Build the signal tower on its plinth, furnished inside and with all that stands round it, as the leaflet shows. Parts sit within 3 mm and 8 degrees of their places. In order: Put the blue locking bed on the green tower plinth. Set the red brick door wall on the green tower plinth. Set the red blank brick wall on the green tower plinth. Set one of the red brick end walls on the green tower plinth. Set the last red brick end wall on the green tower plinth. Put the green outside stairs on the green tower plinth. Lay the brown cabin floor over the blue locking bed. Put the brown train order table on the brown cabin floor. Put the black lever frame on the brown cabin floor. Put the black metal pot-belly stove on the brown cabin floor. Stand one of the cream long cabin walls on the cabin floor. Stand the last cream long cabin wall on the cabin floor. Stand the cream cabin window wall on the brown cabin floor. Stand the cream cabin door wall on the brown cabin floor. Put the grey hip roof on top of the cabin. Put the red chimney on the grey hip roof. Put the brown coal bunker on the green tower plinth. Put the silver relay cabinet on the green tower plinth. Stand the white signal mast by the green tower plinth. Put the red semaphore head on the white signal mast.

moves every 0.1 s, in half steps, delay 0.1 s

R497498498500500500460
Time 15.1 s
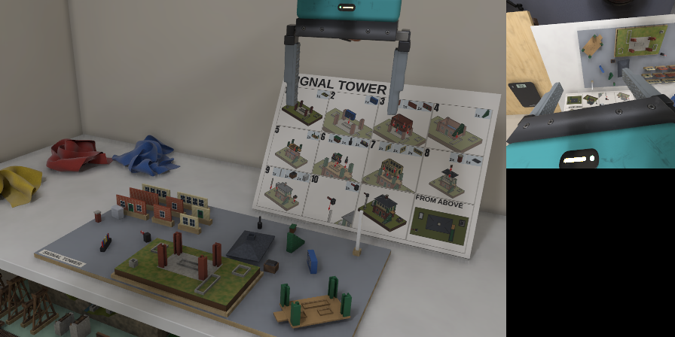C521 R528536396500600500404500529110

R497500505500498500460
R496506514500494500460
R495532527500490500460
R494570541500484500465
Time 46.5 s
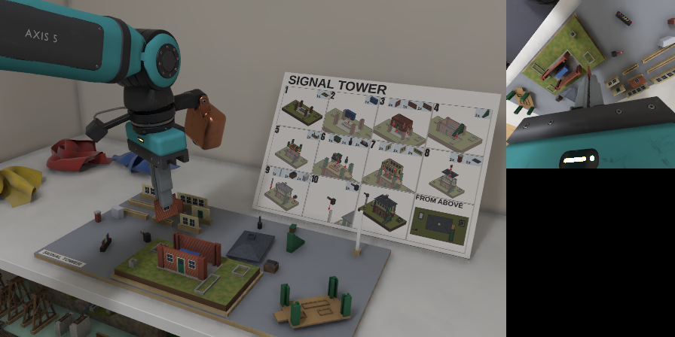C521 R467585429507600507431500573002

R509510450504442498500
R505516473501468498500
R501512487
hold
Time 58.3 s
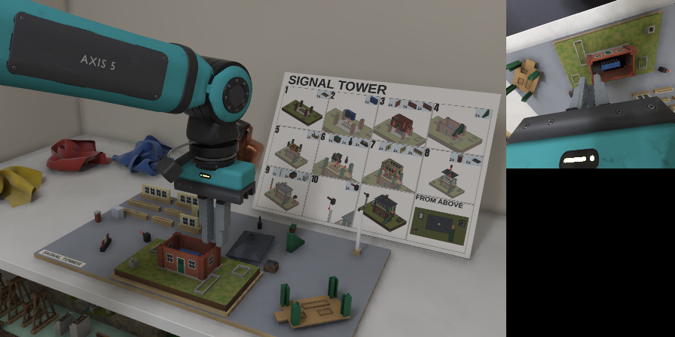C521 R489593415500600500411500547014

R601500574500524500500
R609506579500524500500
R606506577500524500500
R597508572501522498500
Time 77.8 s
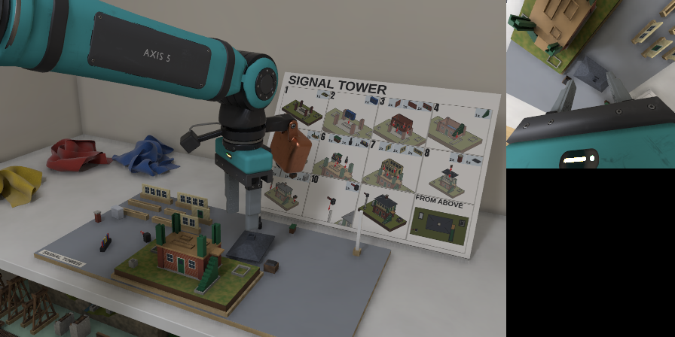C521 R499594435500600500468500595058

R535508530499618497500
R534506529499618497500
R534508529500616500500
R537506529500616500500
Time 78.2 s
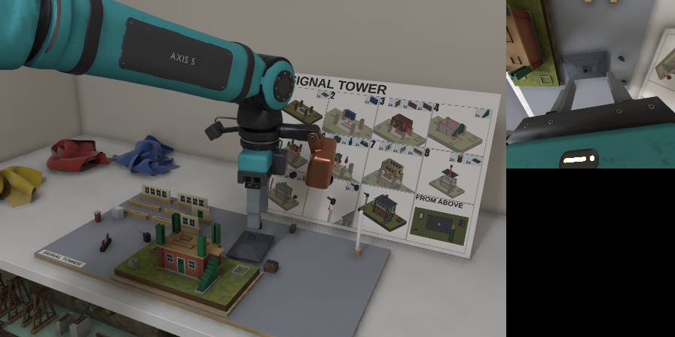C521 R505596439500600500531500595058

R537508529500616500500
R537508529498618499500
R535508528500618500500
R535508530500616500500
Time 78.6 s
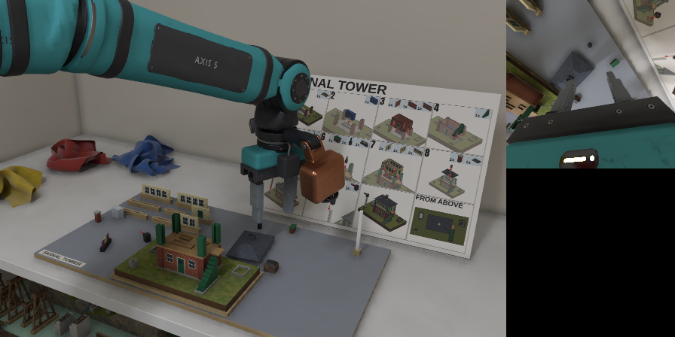C521 R512597445500600500586500551058

R532508528500610500500
R530510525500598500500
R522518518500574500500
R514522511500550500500
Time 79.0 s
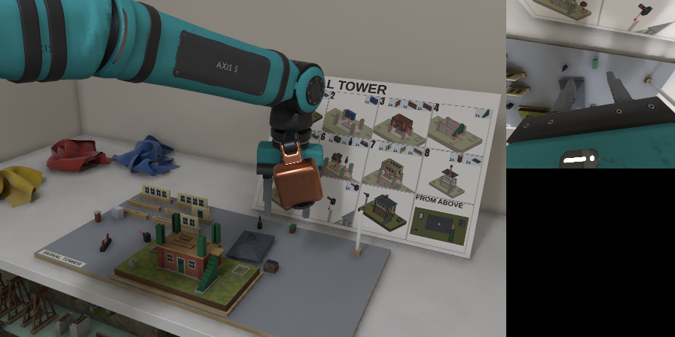C521 R518599450499600500599500484058

R506518506
R501508503501510498500
R498500499
hold
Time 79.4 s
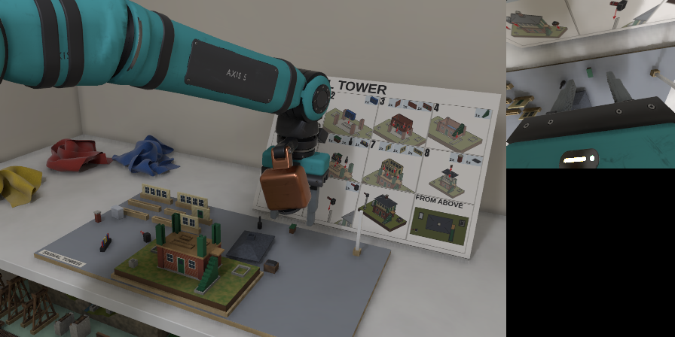C521 R521603452500600500593500462058

hold
hold
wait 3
R500508504500500500464
R501518510500502500500
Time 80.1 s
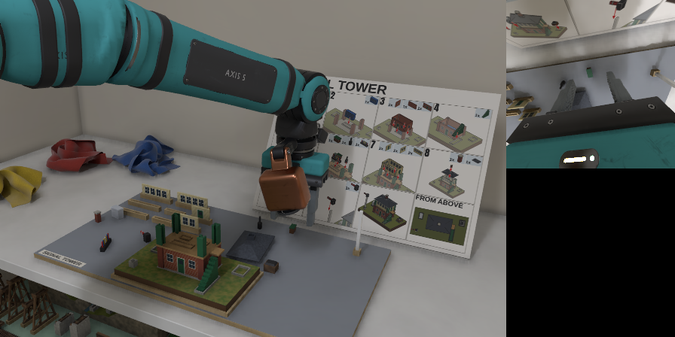C521 R521603452500600500593500462058

R501524510
R501522505
R500512500
hold
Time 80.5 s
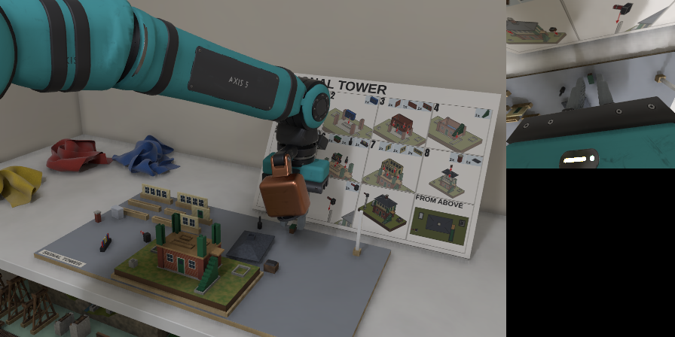C521 R521607453500600500592500461022

hold
hold
R497498501500500500478
hold
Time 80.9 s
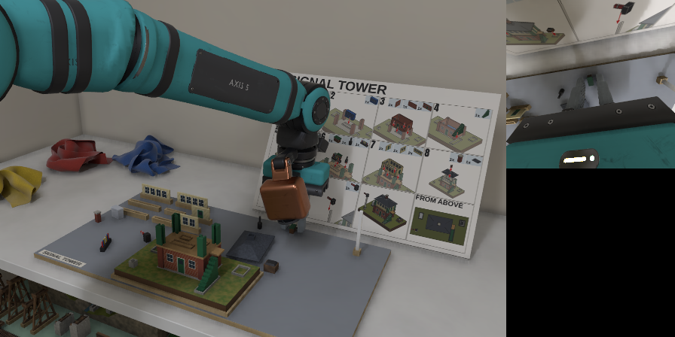C521 R521608453500600500592500461021

hold
hold
R497484498500498500500
R494460494500496500500
R475442480500478500500
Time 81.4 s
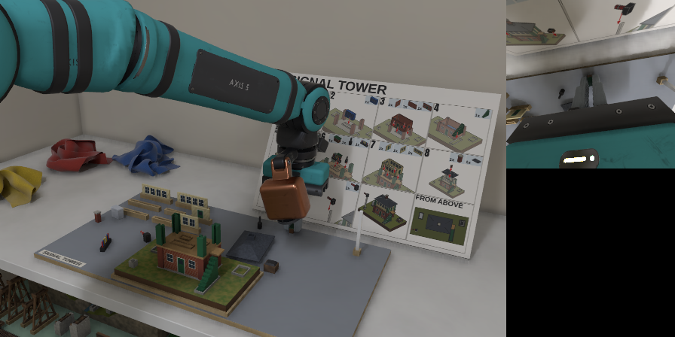C521 R521608453500600500592500461009

R443436459500448500500
R409444437500418500500
R387452419500396500500
R376460410500384500500
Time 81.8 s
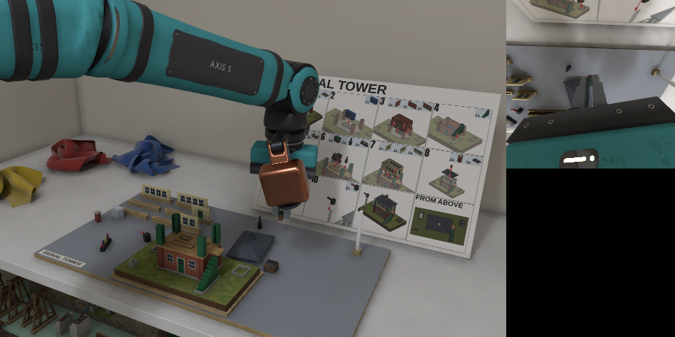C521 R513598448500600500599500488009

R373466408500380500500
R375468409500382500500
R380468413500386500500
R398480425500404500500
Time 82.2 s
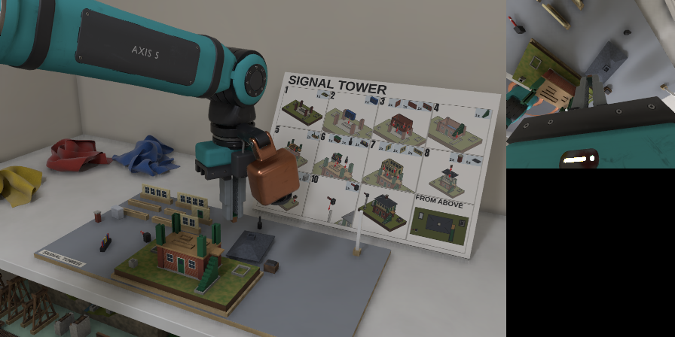C521 R491592432500600500582500557009

R425498446500430500500
R457512470499460502500
R480510486499482502500
hold
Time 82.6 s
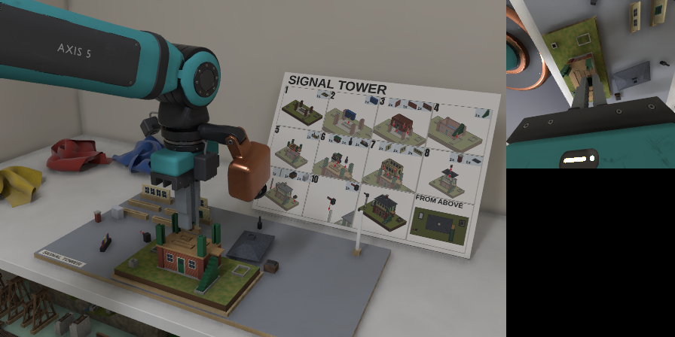C521 R476591421500600500546500589009

hold
hold
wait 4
R500502500
R500506500
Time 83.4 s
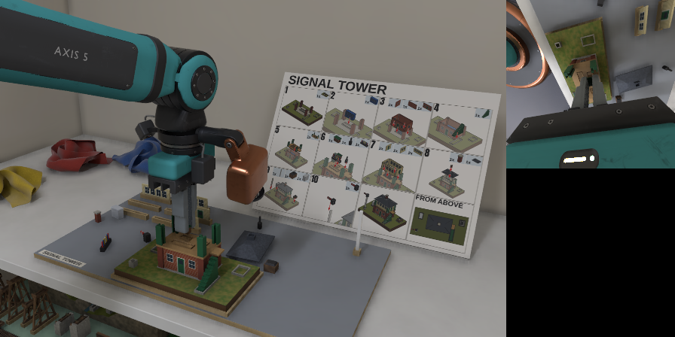C521 R476591420500600500544500590009

R501510498500498500500
R499510497
R498508499
R498506499
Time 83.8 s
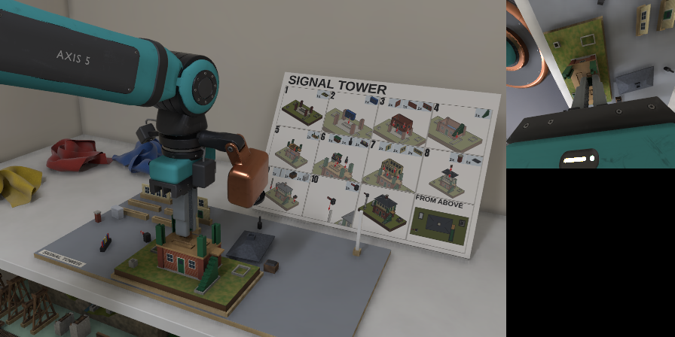C521 R476593420499600500544500590009

hold
hold
hold
R498500499500500500515
R498500499500500500509
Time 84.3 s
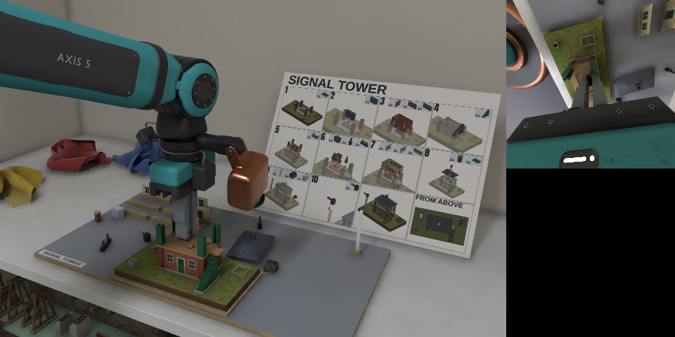C521 R476594421500600500543500590009

hold
hold
R498486499
R498464499
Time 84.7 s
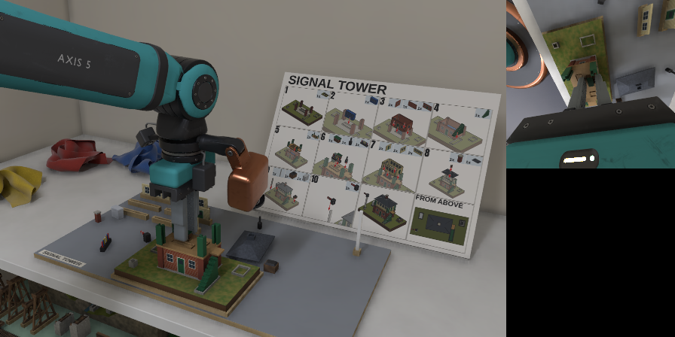C521 R476594421500600500543500590018

R493442500501492498500
R485428502501478498500
R467442508500456500500
R450476517500430500500
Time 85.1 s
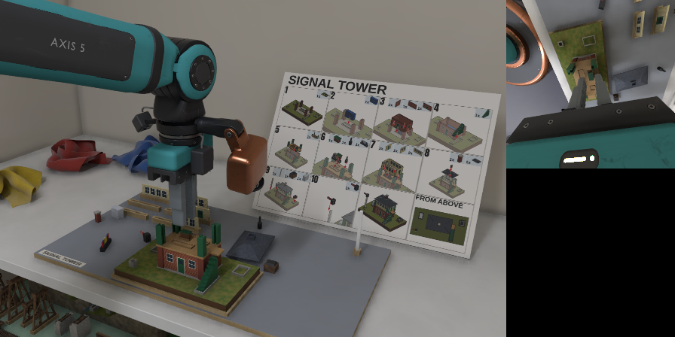C521 R475586421500600500539500592018

R435512524500406500500
R425530528500390500500
R421534528500384500500
R420536529500382500500
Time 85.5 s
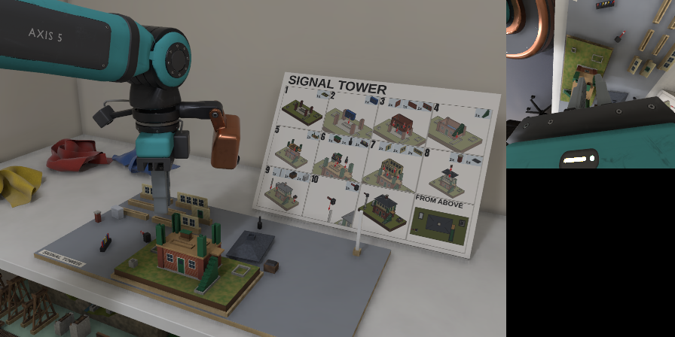C521 R465585425500600500488500599018

R418536528502382501500
R420536529501382503500
R422536526501386503500
R426536526502392501500
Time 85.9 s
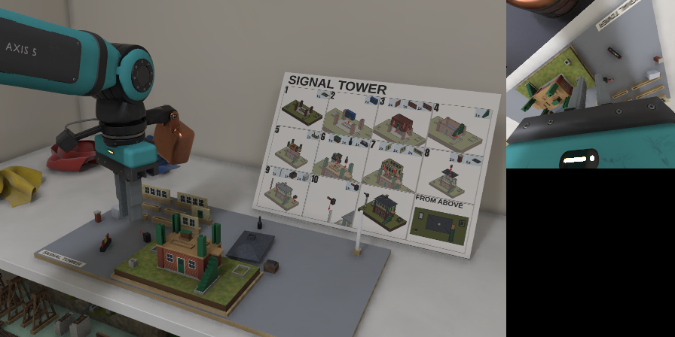C521 R451592430501600500424501565018

R438536522502410501500
R457538514502436501500
R477532507502464501500
R490518501
